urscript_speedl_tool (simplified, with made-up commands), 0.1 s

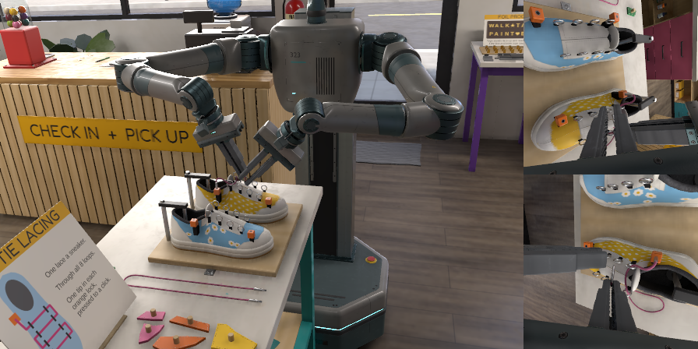R -91 607 1286, 39 92 9, -89 35 30, 5. L -77 601 1229, -66 72 22, -70 -69 17, 12. Base. Camera 1574, -3 43 90, 100 6 0

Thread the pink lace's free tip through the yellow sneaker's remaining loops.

right: speedl(in_tool([0.030, 0.012, 0.025, 0.01, -0.06, 0.03]), a=5)
right: rq_move(255)
left: speedl(in_tool([0.015, -0.018, 0.015, 0.00, 0.07, -0.09]), a=5)
left: rq_move(232)
set_base([0.000, 0.000, 0.00])
